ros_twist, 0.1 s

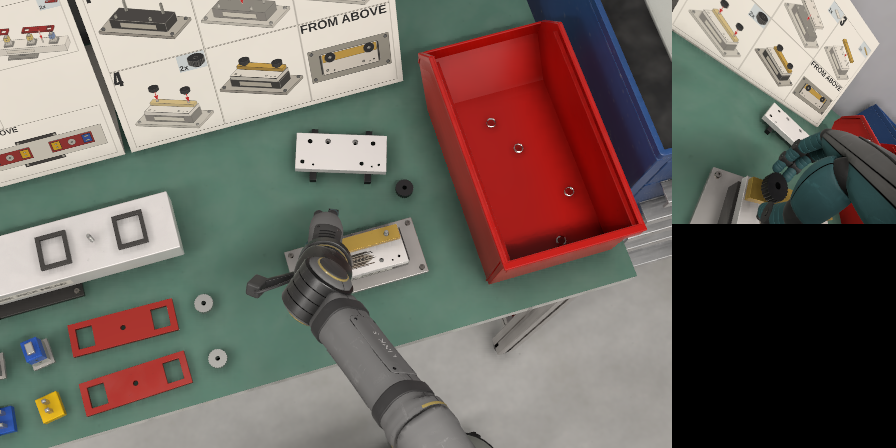R 496 60 76, -1 1 -100, 90 -44 -1, 31, tips 12 18 104, 20 61 106, 5 62 106. Base. Camera 172 149 1264, 28 -9 -95, -29 -96 1

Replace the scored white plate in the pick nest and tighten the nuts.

twist: {linear: {x: 0.000, y: -0.009, z: -0.003}, angular: {x: -0.05, y: 0.02, z: -2.10}}
gripper: {position: 0.031}
thumb: {thumb_x: 0.000, thumb_y: 0.000, thumb_z: 0.000}
index: {index_x: 0.000, index_y: 0.000, index_z: 0.000}
middle: {middle_x: 0.000, middle_y: 0.000, middle_z: 0.000}
cmd_vel: {linear: {x: 0.000, y: 0.000}, angular: {z: 0.00}}
